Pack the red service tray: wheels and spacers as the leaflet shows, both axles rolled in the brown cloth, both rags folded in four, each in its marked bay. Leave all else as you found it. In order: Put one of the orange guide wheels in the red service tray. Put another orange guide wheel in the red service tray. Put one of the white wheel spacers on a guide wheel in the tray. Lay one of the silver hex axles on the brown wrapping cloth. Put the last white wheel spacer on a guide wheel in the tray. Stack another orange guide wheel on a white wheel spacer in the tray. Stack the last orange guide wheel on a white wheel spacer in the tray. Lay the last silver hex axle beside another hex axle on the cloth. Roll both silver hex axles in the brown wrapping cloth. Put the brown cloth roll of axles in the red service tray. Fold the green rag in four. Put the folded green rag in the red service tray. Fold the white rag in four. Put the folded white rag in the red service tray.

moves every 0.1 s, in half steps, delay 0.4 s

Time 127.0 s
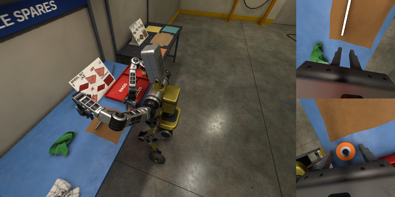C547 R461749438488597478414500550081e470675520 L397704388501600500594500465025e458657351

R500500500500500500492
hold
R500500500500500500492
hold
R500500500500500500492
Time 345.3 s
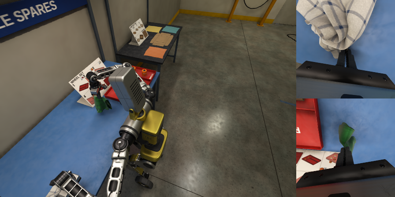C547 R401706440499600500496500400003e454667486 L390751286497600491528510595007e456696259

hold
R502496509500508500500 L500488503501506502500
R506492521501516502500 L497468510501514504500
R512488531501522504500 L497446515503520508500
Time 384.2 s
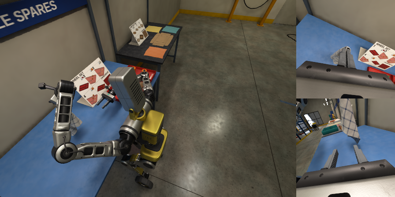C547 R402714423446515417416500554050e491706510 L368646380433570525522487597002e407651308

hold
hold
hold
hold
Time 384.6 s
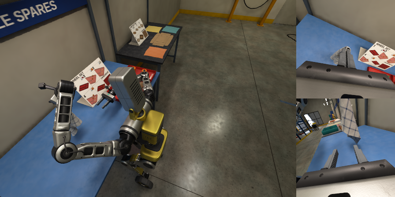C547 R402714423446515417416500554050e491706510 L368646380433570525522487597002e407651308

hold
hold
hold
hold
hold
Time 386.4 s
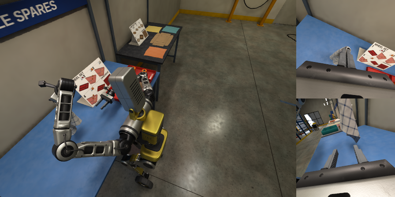C547 R399715421447515417416500554050e487707509 L368643382431568525523487597002e408649311

R467512483 L507466522504500505500
R468512482500498500500 L506468521502500506500
R475508487 L507474515502500506500
R483504491 L505482509
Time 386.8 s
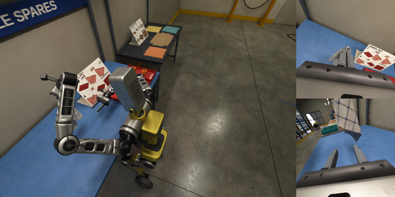C547 R391717417449515415414500552050e478710506 L370636387428564526523487596002e410645316

R491502495500500500500 L502490506
hold
hold
hold
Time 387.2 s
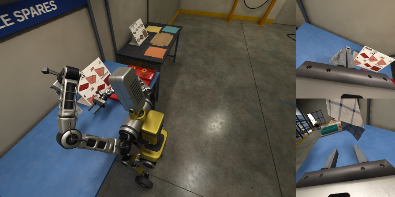C547 R385720413450515414414500550050e470712503 L372629391426561528524486596002e412642321

hold
hold
hold
hold
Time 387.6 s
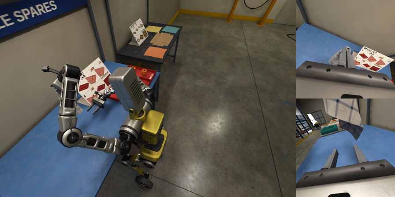C547 R384720413450515414413500550050e469713502 L372628392426561528524486596002e412641322

hold
hold
hold
hold
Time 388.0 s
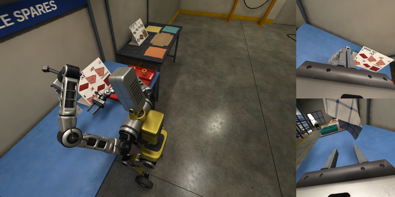C547 R384720413450515414413500550050e469713502 L372628392426561528524486596002e412641322

hold
hold
hold
R488502497
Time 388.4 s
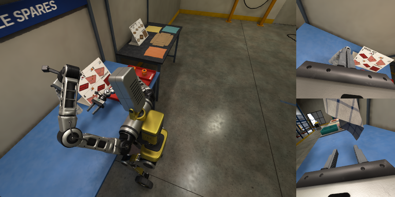C547 R384720413450515414414500550050e469713502 L372628392426561528524486596002e412641322

R472504494
R459506489500498500500
R452508487
R449508486500498500500
R448508485e457502470
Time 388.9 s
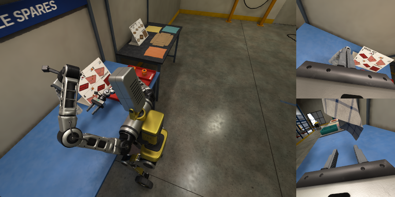C547 R382720412450515414413500550050e468713502 L372628392426561528524486596002e412641322

R451508479
R456506473502500499500
R463506465
R468506459500500500500
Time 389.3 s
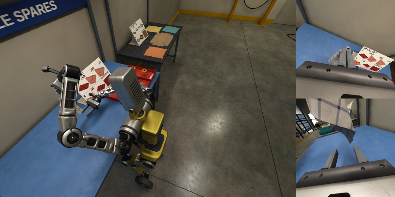C547 R371722409452515414413500549050e460715496 L372628392426561528524486596002e412641322

R472506454
R475504454
R479502463
R486502475
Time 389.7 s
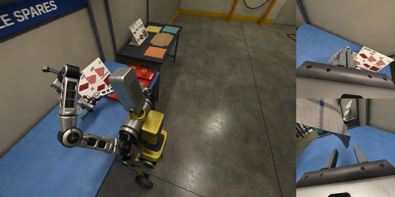C547 R362724402453515413412500548050e451715489 L372628392426561528524486596002e412642322

R494502489
hold
R500500500
hold
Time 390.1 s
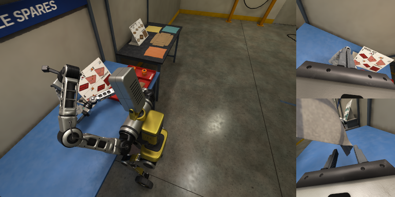C547 R357724393453515413412500548050e444716481 L372628392426561528524486596002e412642322

R500500500500500500460
R500500500500500500460
R500500500500500500460
R500500500500500500487
hold
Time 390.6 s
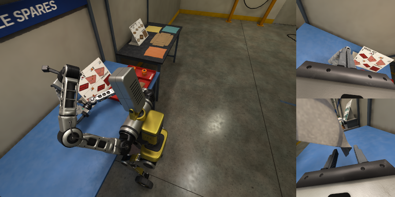C547 R357725393452515413412500548050e443716480 L372628392426561528524486596002e412642322

hold
hold
hold
hold
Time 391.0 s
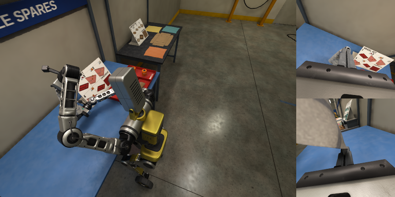C547 R357725393452515413412500548002e443716480 L372628392426561528524486596002e412642322

hold
hold
hold
R507500510504500499500 L499502488497506502500
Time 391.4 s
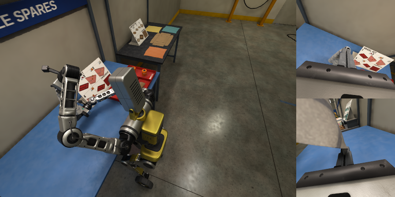C547 R357725393452515413412500548002e443716480 L372628392426561528524486596002e412642322

R516498521510502500500 L499506476494514505500
R524496532514502499500 L498508464492520506500
R531494537519502498500 L498512458489524506500
R533492540520502497500 L499516456489526506500
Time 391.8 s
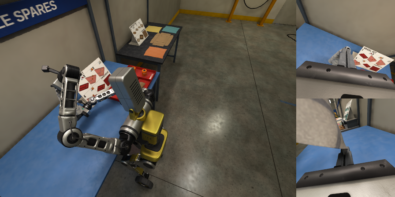C547 R357725393452515413412500548002e443716480 L372628392426561528524486596002e412642322

R533490540520502497500 L499518456488528507500
R534488537520502497500 L497520457488528507500
R532486536522500499500 L497522460488528507500
R531484534522500499500 L498522461488528507500
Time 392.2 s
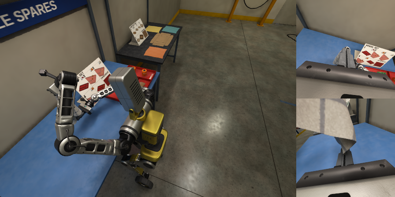C547 R362724399451524416413496550002e447708487 L371629385427560534538493592002e410646313

R531484534520502497500 L498524461488526507500
R531482534520502497500 L499528463489526506500
R532480531522502499500e533434507 L499530466489528506500e505534458
R532478528522502499500e534434504 L499530466488528507500
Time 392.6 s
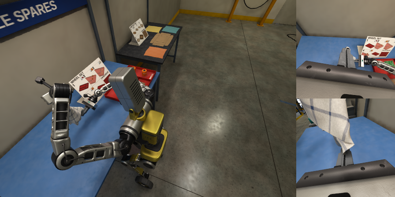C547 R369721407450538422414489550002e454694494 L371634375432559544556503582002e409654302

R532476528519502498500e534442502 L499530466488526507500
R529476528519502498500e533450500 L498532468488526507500
R530474525522502499500e532454498 L500534470488528507500
R530472522522502499500e532456496 L501534472488528507500
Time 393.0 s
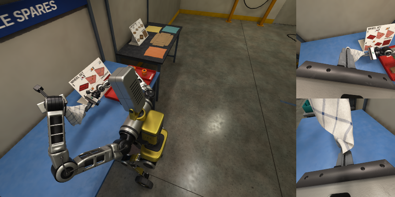C547 R376717415450550429414483549002e461680497 L371640367439560552572513568002e409662292

R530472522520502497500 L501536472488526507500
R530470522520502497500 L500538474488526507500
R529468521520502500500 L502538476488528507500
R529468518522502499500 L502540476488528504500
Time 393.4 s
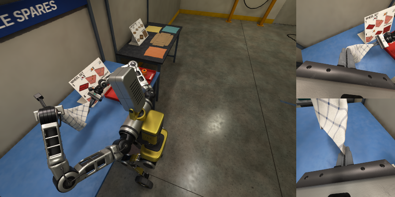C547 R383712421449561439415477547002e468669497 L370647360447562558583523551002e411670285

R528468516520502497500 L501540479488526504500
R528468514520502497500 L503542480488526507500
R527466512519502498500 L504542482488528507500
R526464510522502499500 L502544483488528507500
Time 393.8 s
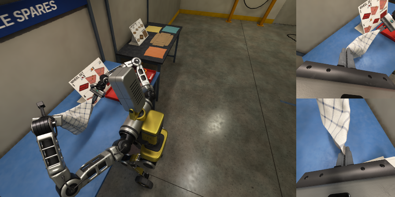C547 R389705426449570450416471545002e475660496 L371655354456565562590532530002e413677280

R526464510522502499500 L503544485488528507500
R525462509519502498500 L505546486488528507500
R525462506519502498500e520466477 L504546489488526507500
R525462503522502499500 L505546491488526507500
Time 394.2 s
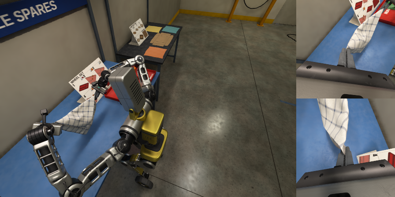C547 R395698429450577462416465541002e481654494 L371664350466569564592538508002e415682276

R524462502522502499500 L507544492488526507500
R518470501516502498500 L505536496491522505500
R511480501509502498500 L503526498494514502500
R504490499504500499500 L502512499497506502500
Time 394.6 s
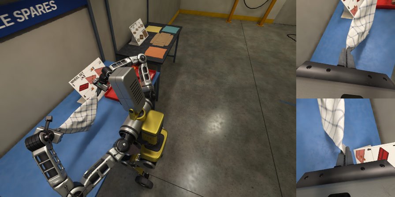C547 R401690431450583475416461537002e485647489 L372674347476573564589543485002e417686273

R502496499503500500500 L502504499498502501500
L500500500
hold
hold
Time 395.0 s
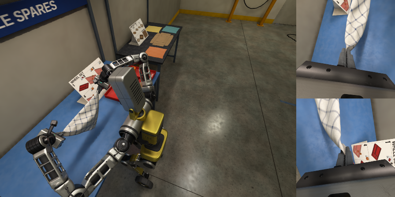C547 R405683431451586486416457533002e488642485 L373682346483577562584544468002e419689272

hold
hold
hold
hold
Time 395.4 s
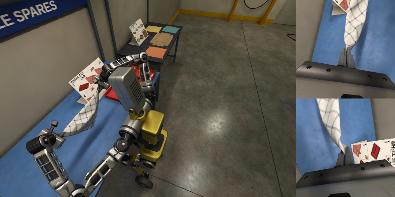C547 R405683431451586487416457533002e488642485 L373683346483577562583544467002e419689272

hold
hold
hold
hold
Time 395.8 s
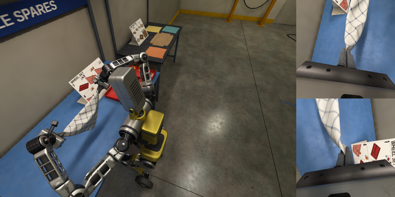C547 R405683431451586487416457533002e488642485 L373683346483577562583544467002e419689272

hold
hold
hold
hold
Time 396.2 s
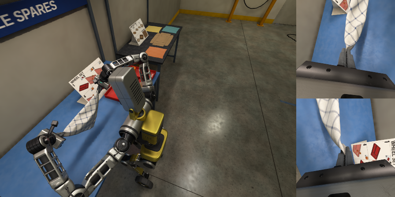C547 R405683431451586487416457533002e488642485 L373683346483577562583544467002e419689272

R498512501 L500512500
R497524502499500498500 L500524500
R497536502 L496536498499500498500
R494544502499500498500 L495544496496498498500
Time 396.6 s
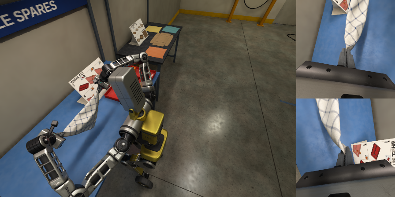C547 R405683431451586487416457533002e488642485 L373683346483577562583544467002e419689272

R491546502499500498500 L492546499496498498500
R490544503499498498500e488506501 L487544500496500498500
R486542505500498497500 L481540502
R479538506500500497500 L478538504497498500500
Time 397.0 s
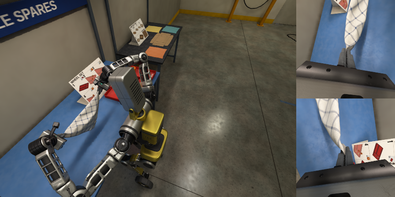C547 R405687432452586486416458533002e487643486 L373687346483577561584544467002e420690271

R472534509 L472536506497498500500
R469534509499500498500 L469534509
R467534510 L468534507499500498500
R469534509 L468534507497500500500
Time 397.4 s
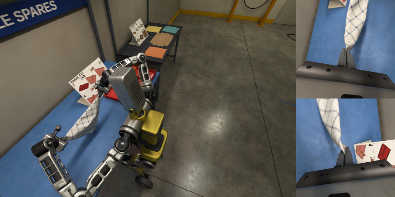C547 R403696432453587485415459533002e484645486 L371696346484579559584542467002e422692270

R469534509499500498500 L469534509496498498500
R469534509 L470534510
R470534510 L470534508
R472534509500500500500 L470534508497500500500e487498510
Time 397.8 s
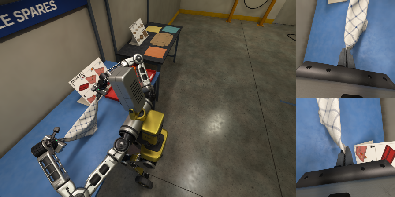C547 R396705434455588485414461533002e477647486 L364705347484580558585541467002e420693271

R470534508499500498500 L470536508e484498512
R470536508 L470536510497498500500e484502512
R470536508500500497500 L472536509e484500515
R472536509e474518492 L470534508497498500500e482500516
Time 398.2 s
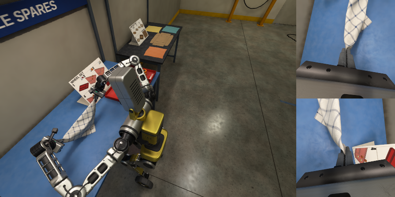C547 R389713436455588485414462534002e471651486 L357712349485581556586539467002e416694273

R472536509499500498500e472516494 L470534508497500500500
R470534508 L472536509496500498500
R470536508499500498500 L472536509
R472534509 L472534509499498498500
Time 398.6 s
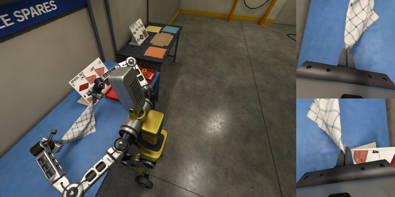C547 R383720438457589484413464534002e465654485 L351721351485583554586538466002e413693276

R478526507499500498500 L476528506499498498500
R485518504 L484518505
R493508500 L494508502498500501500
L498502501
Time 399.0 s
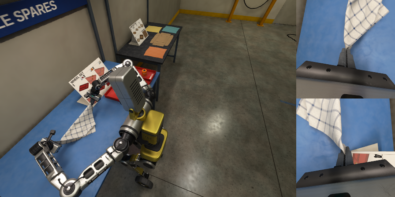C547 R376728440458589484413465534002e458659484 L344728353486584553587536466002e408694280

hold
hold
hold
hold
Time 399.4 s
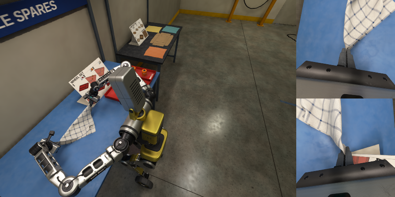C547 R372733441459590483412466534002e455662484 L340733354486584552587535466002e406695282

R499516498500500497500
R495532496501500494500
R494538495501500492500
R495534494501500492500
R498520497
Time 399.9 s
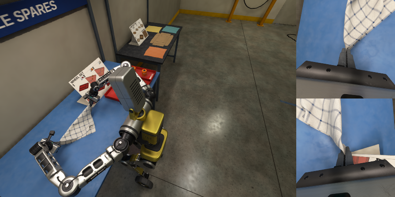C547 R372733441459590483412466535002e455662484 L340733354486584552587536466002e406695283

hold
R500500500
hold
R502498499500500500532
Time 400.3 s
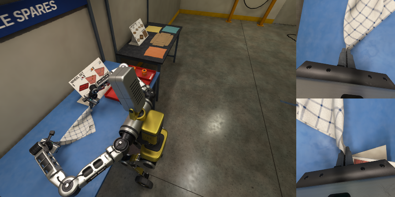C547 R371740440464592484411471535002e451665482 L340733354486584552587536466002e406695283

R509486498500502497500
R515472496502504493500
R521462484504512489500
R525456470505520486500
R525456460503524485500
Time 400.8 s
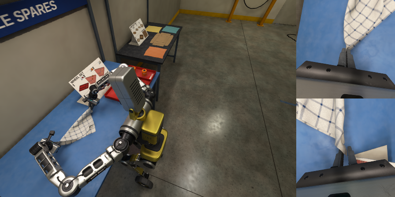C547 R372740440464592484411471535030e451666482 L340733354486584552587536466002e406695283

R524458456503524485500e495460451
R523462452503524485500e494464446
R524466449502526486500e493470448
R519480443502526486500
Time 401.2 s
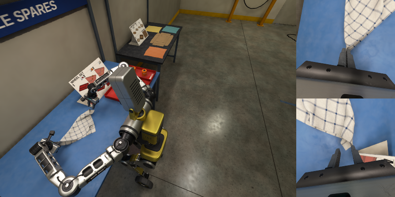C547 R376732435471595490413478544034e452660478 L340733354486584552587536466002e406695283

R516496435500524487500
R515506431501524489500
R516508429501526489500
R515510428500526490500
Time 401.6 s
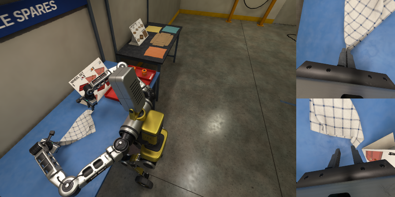C547 R382724424480598497421486560034e450652467 L340733354486584551587536466002e406695283

R515512428500524490500
R515512428500524490500
R513514432500524490500
R510528441501518492500e479526456
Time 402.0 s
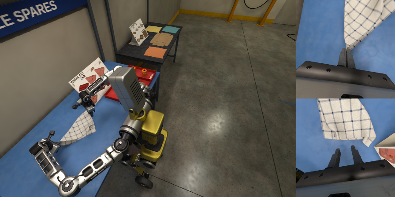C547 R385725409489599501433492574034e446651454 L340733354485584551587536466002e406695283

R507542454501512494500e476532473
R504542472e479532489 L500500500
R502532486e484526502
R501518494e491516505
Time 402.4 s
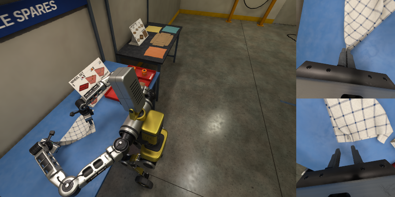C547 R388728394497600503447496585034e442653441 L340733354485584551587536466002e406695283

Re497506502
hold
R500500500
R500502500
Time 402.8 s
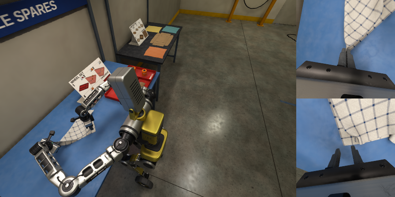C547 R389736388499600503450496586034e437659437 L340733354486584551587536466002e406695283

R500510500
R500520500
R500530500
R501538502e488522507
R501542502e484530512
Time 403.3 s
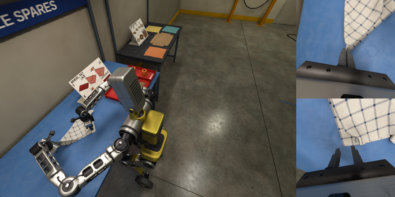C547 R389736388498600503450496586034e436660437 L341733354486584552587536466002e406695283

R500540503e489526509
R500532500e494516502
R500520500501500502500e496510498
R500510500
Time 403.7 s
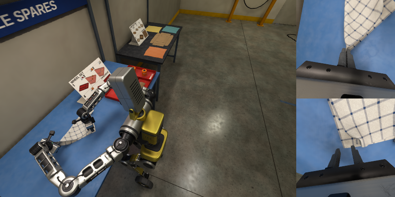C547 R389743388498600503450496586034e435663438 L340732354485584552587536466002e406695283

hold
hold
R500500500
R500506500
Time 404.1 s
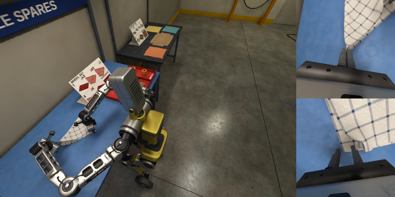C547 R389749388498600503450496586034e433668439 L340733354486584552587536466002e406695282

R500510500
R500510500
R500508500
R498510501
hold
